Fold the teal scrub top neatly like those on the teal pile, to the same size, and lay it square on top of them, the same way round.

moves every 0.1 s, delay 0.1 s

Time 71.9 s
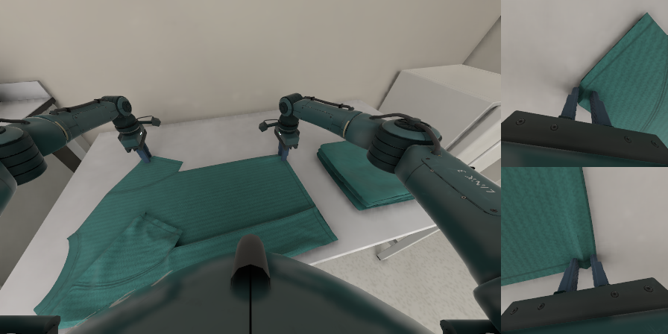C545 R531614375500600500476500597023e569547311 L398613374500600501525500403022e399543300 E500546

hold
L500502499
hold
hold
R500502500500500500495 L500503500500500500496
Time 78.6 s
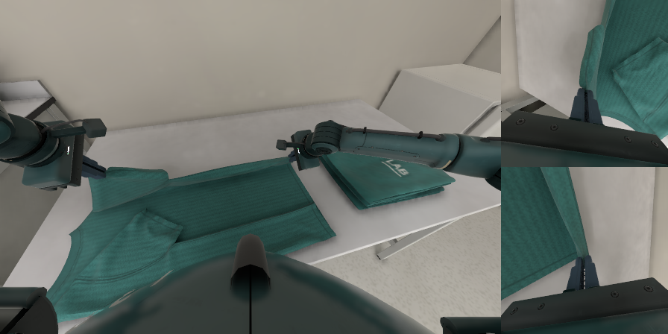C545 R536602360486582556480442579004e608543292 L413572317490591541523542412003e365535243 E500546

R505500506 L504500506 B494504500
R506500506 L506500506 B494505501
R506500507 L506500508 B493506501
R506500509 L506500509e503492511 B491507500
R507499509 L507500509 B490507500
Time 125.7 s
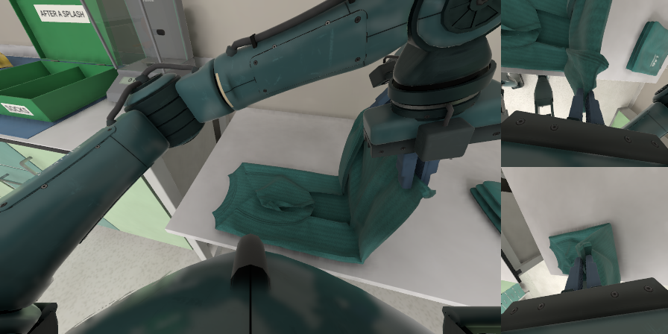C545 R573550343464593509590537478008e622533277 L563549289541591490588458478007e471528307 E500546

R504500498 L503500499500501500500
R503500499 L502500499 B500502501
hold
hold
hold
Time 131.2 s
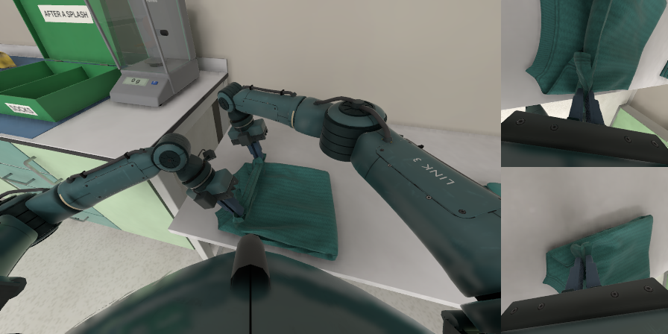C545 R507599357538592490589460478007e540540310 L493599305555582486580443480007e394572285 E500546

R498511500500499498500 L498511500
R499506500 L499506500
R500502500500500499500
L500500500
hold
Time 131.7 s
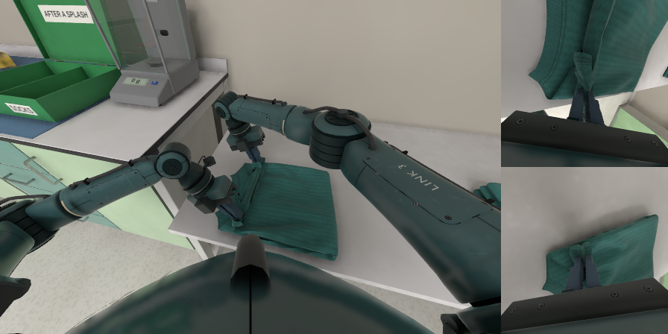C545 R507603357541591490588458478007e537542309 L493603305555582486580443480007e394573284 E500546

hold
L500500500
hold
L500501500
R500502500 L500502500
R500504500 L501503500
R501505500 L501504500
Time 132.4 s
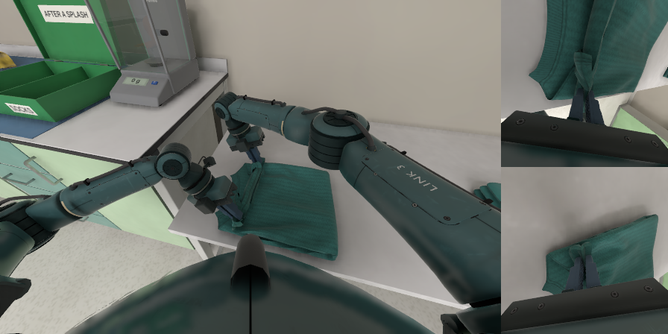C545 R507604357541591490588458478007e537543309 L493604305555582486580443480007e394573284 E500546

R501504500 L501504500
R501504500 L501504500
R500503500500500500513 L501503500500500500513
hold
hold
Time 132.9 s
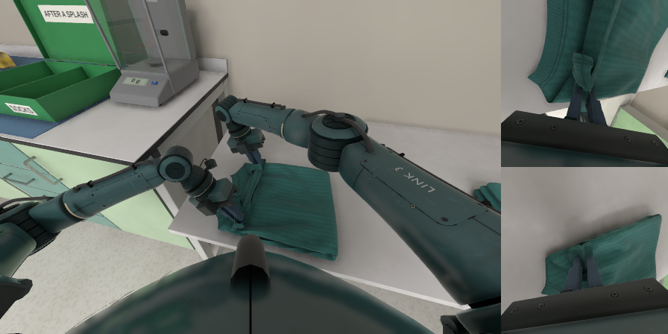C545 R507606357541591490588458478019e537544309 L493605305555582486580443480020e394574283 E500546

hold
R500500500500500501530 L500500500500500500530
R498500501 L499500500
R496500501500500502500 L498500500501500502500
R494500501500500503500 L497500501501500503500
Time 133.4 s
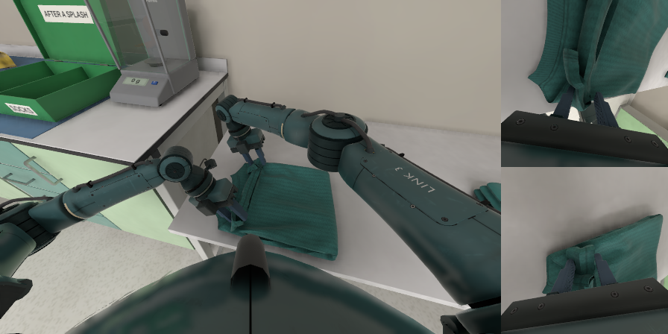C545 R507606357540591490588459478042e537544309 L493605305555582486580443480042e394574283 E500546

R495500501501500503500 L497499501501500503500
R494500501501500503500 L497499501501500503500
R494500502501500503500 L497500501501500503500
R494500502501500503500 L496500501500500503500
R494500501501500503500 L495499501500500503500
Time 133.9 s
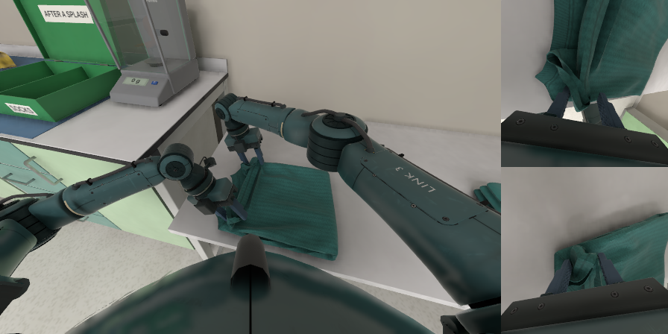C545 R503606358535593492591464477050e537544309 L491605305550586488583449479050e394573285 E500546

R493499502501500503500 L493499501501500505500
R492499502501500504500e497495501 L491499502502500507500
R490499502501500505500 L490499503502500508500
R488498503501500506500 L488500503502500509500
R486499504501500507500 L486500503503500511500
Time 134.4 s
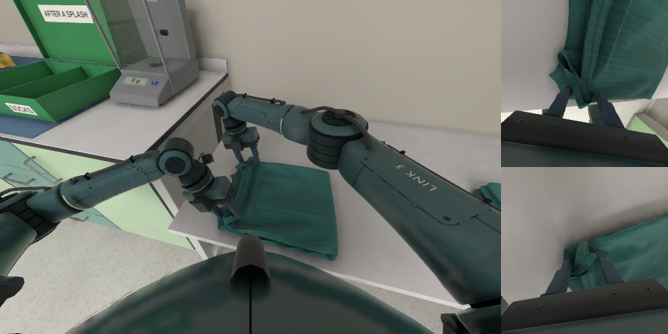C545 R498605359526596493593473477050e536542309 L486605307538592490589461478050e395569287 E500546

R486499503502500507500 L485498503503500511500
R486498503502500507500 L485498504503499512500
R487498504502500506500 L485499504502499512500
R488498504502500506500 L487498503502500510500
R489497503501500506500 L488498503502500509500
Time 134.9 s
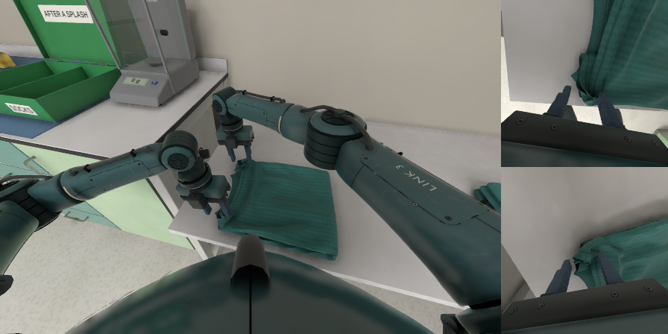C545 R491604361515599496596484476050e535542309 L478604309519598495595480477050e396566291 E500546

R491496502501500505500 L490496502502500508500
R492494501501500504500 L492494502502500506500
R494492501 L495492501501500504500
R497489501500500501500 L497490501
R499487500501500502500 L499487501500500501500
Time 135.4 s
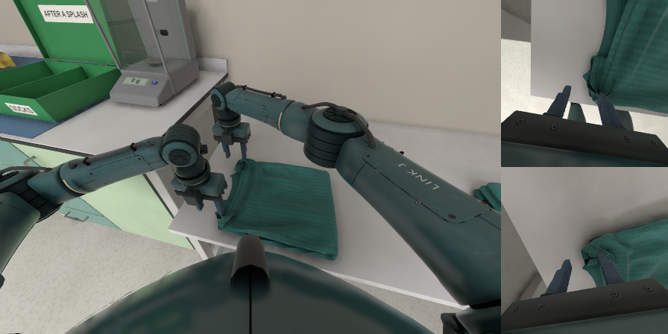C545 R487601362508600498597492476050e535541309 L474601310508600498597492476050e397562293 E500546

R501485500501500502500 L500484500500500502500e503487508
R503483500500500502500 L503483499501500502500e504480510
R504482499500500502500 L504483498501501502500e504477510
R506483499501500503500 L506483498500501502500e507476511
R507485498 L508485498500500502500e510479511
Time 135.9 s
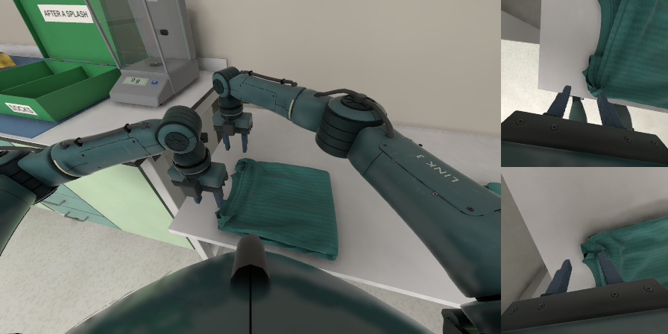C545 R488592362504600499597496476050e540537310 L475592309504600499597496475050e399554298 E500546

R509486498500500502500 L509486498500500502500e511483510
R509486498500500502500 L509487498500500502500e510483509
R510488498500500502500 L510488498e509481508
R508492498 L509491498500500501500
R504496499
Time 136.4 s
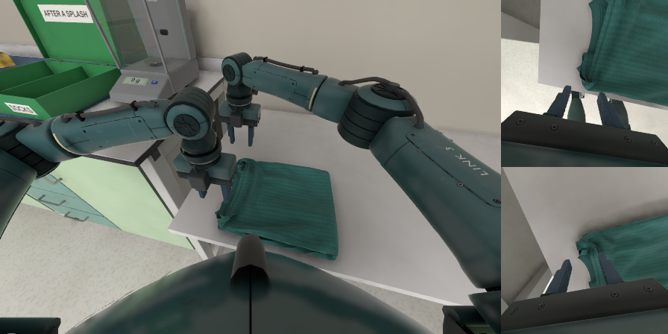C545 R493584360500600500597500476050e551533312 L480584308500600500597500476050e405542304 E500546

hold
R500500500
L500500500
R502501499501500500460 L502500499500500500460
R506502498501500500460 L506502498500500500460
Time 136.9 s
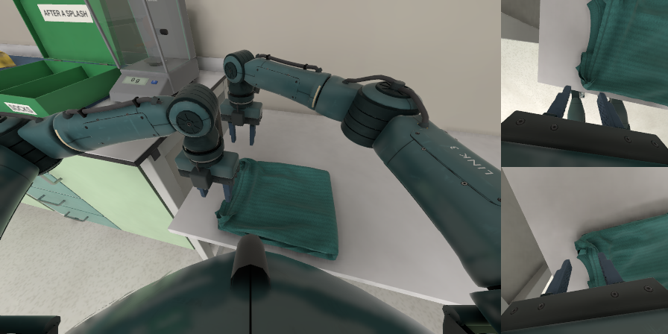C545 R494584360500600500597500476050e551532312 L481584308500600500597500476050e406542304 E500546

R511504497500500500460e515498500 L510504497500500500460
R513505496500500501467 L513505496500500500468
R513506496 L514507496
R514509496 L515509496500500501500
R514511496 L515510496
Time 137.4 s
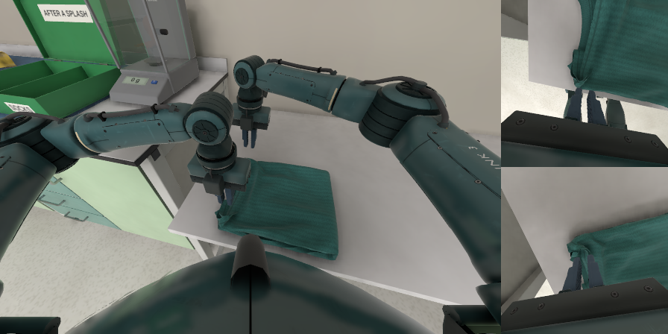C545 R500586358499600501597501476008e559533312 L487586306500600500597500476007e411543306 E500546

R514512496 L514512496
R513514496500500501500 L513514496
R512517496 L512516496501500500500
R511518497 L511518497
R509519497 L509519497500500501500
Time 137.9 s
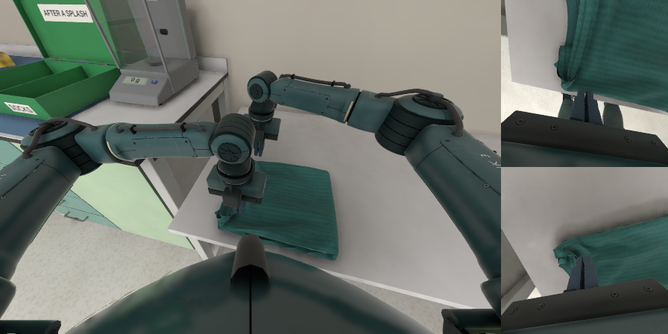C545 R507594356498600501597502476003e568537311 L494594304498600501597502476003e419547309 E500546

R507520498500500501500 L507520498
R505521499 L505521499
R503521499 L503521499
R501520499 L502519499
R501518500e500505499 L501517500500500501500
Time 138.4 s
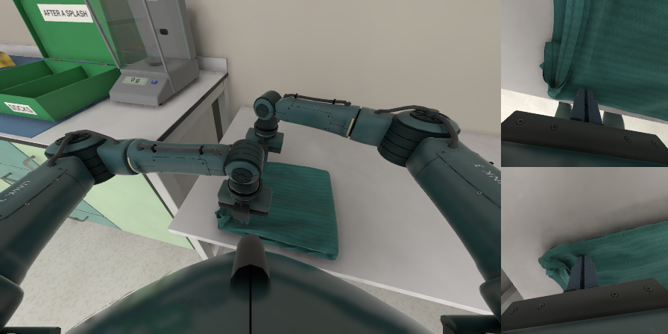C545 R510607355497600501597503476003e572544310 L497607303497600501597503476003e423554308 E500546

R500516500500500501500 L500516500
R499512500500500501509 L499513500500500500509
R497507501 L497506500
R496502501500500500513 L496501501500500500514
R495501501 L495500501
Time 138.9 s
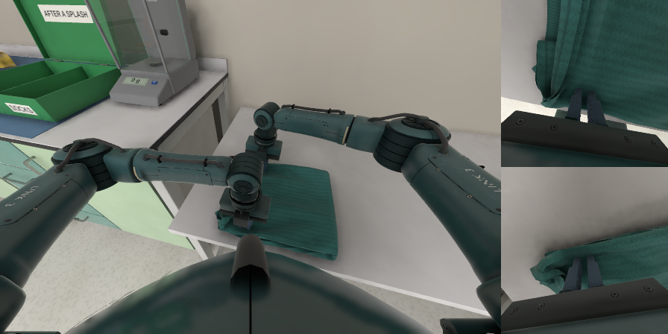C545 R509612355496600501597504476019e571546310 L496612303497600501597504476019e422556308 E500546

R496501501500500500509 L495500501500500500509
R495501501 L495500502
R496501501500500500509 L496500502500500500508
R496501501 L496500501
R496501501500500500508 L495501501500500500509
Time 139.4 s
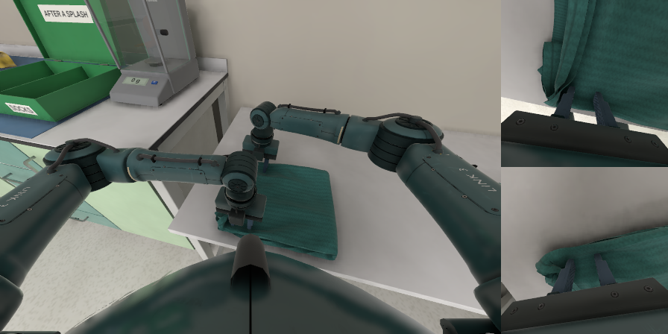C545 R507612356496600501597504476036e569546311 L494612304497600501597503476036e420556307 E500546

R495501501 L495501501
R495501501500500499509 L495500501500500500509
R495501501 L496500501
R496501501500500500509 L496501501500500500508
R496501501 L495501501
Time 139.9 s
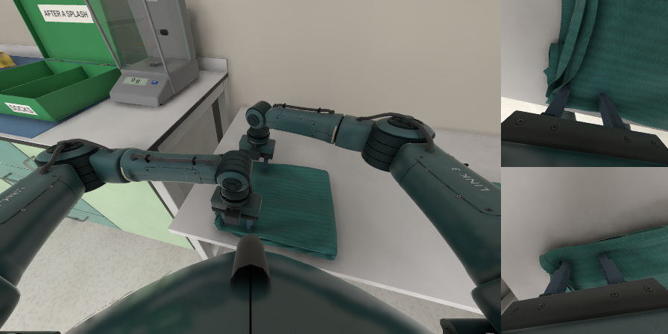C545 R504612356497600501597503476057e566546311 L491612304497600501597503476057e417556306 E500546

R496501501500500500508 L495500501500500500509
R495500501 L495500501
R495500501500500500509 L496500501500500500508
R495500501 L496500501
R496501501500500500508 L495500501500500500508
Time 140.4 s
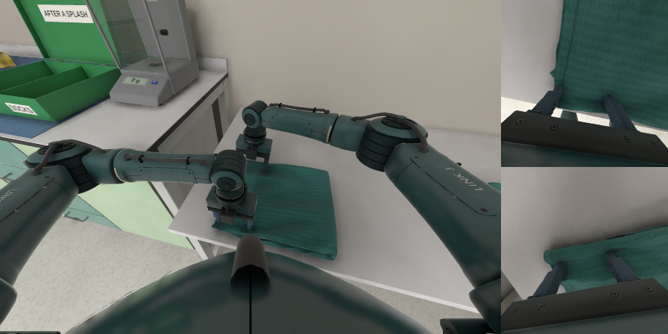C545 R502612357497600501597503476077e563546311 L489612305497600501597503476077e415556305 E500546

R496501501 L495500502
R495501501500500501509 L496500502500500501509
R495500501 L496501501
R496501501500500500508 L495501501500500500508
R495501502 L495500501
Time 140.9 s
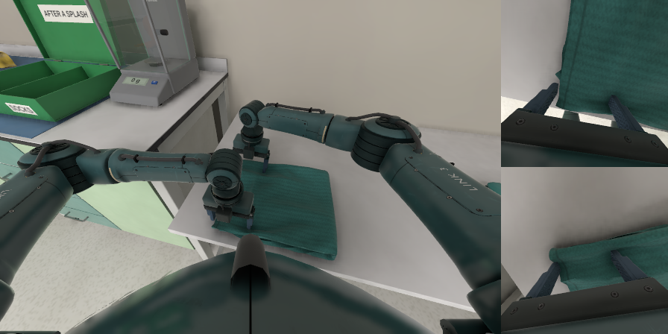C545 R499612357497600501597503476098e561547312 L486612306497600501597504476098e413555305 E500546

R495501502500500500508 L496500501500500500508e495497499
R495500501 L496500501e498495500
R496498501 L496498501
R497493501 L497493501
R498488500 L498488501
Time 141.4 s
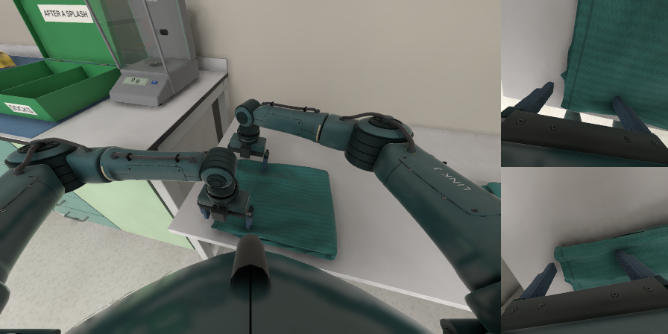C545 R497611358497600501597503476109e558547312 L484611306497600501597503476109e410554304 E500546

R499484500500500500500 L499484500
R500482500 L500482500500500499500
R500480500500500499500 L500480500
R502479500e501487501 L501480500
R502479500e502485501 L502480499500500499500
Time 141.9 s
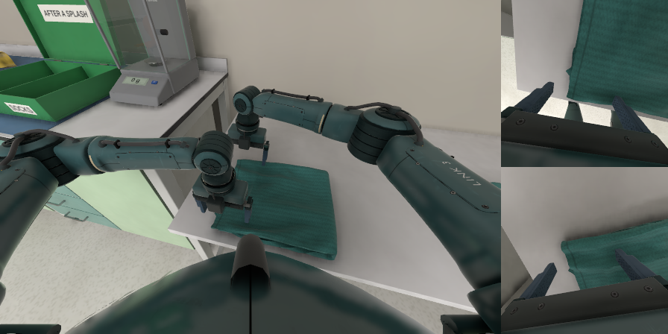C545 R497601358498600501597502476109e558542312 L484601306498600501597502476109e409549304 E500546

R504480499499500499500 L503480499
R504481499 L504481499
R504482499 L504483499
R505484499500500499500 L504484499499500499500
R505487498 L505487499
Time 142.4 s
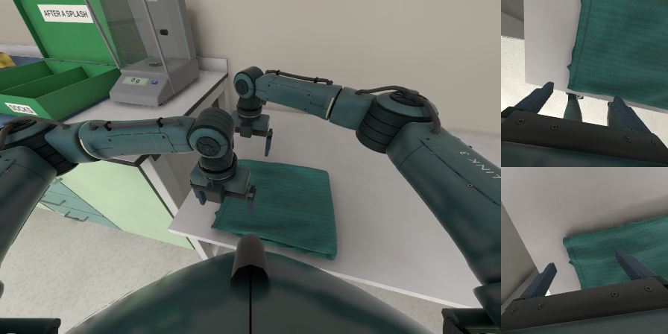C545 R499591358499600500597501476109e559536312 L486591306499600501597501476109e411544306 E500546

R504489499 L505490499
R503492499 L504492499
hold
R501499500
hold
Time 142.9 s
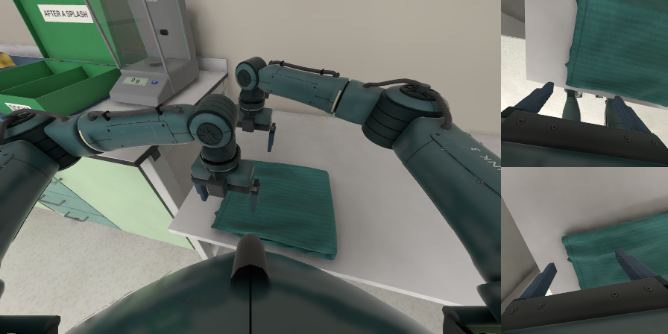C545 R500586357500600500597500476109e561534312 L488586305500600500597500476109e413542307 E500546

hold
B500499500
B499496499
B497490498
B495484497
B494478496
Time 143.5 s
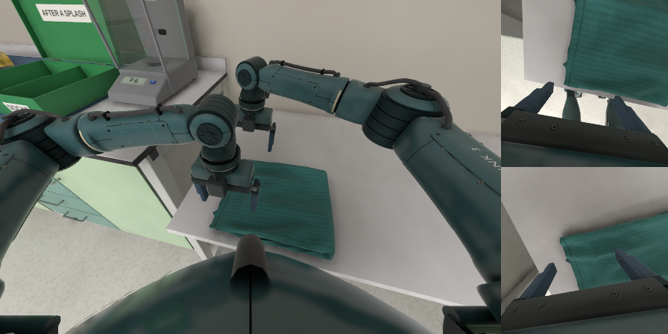C545 R501586357500600500597500476109e562533312 L488586305500600500597500476109e414542307 E500546

B493474495
B492470495
B491468494
R500500500 B490466494
B490465494
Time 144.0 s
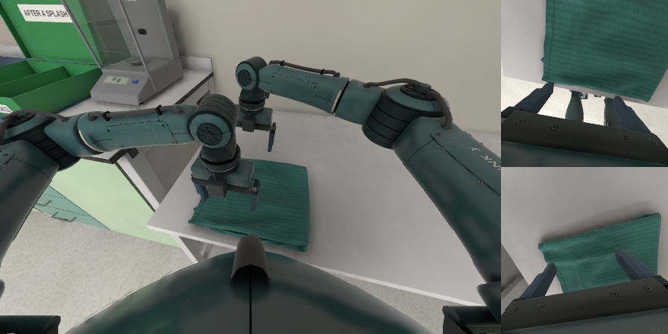C545 R501586357500600500597500476109e561533312 L488586305500600500597500476109e413542307 E500546

B490465494
B490467494
B491470494
B493474495
B494478496
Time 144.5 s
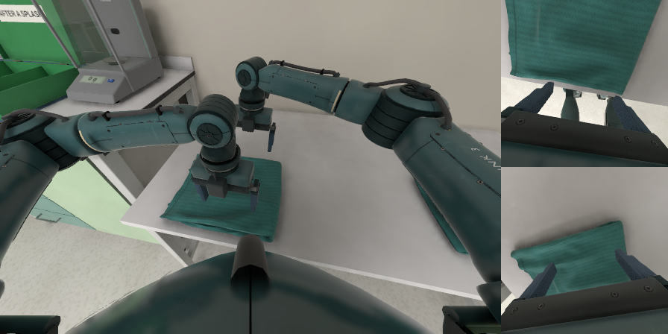C545 R501586357500600500597500476109e561534312 L488586305500600500597500476109e412542307 E500546

B495482497
B496487498
B498494499
hold
hold
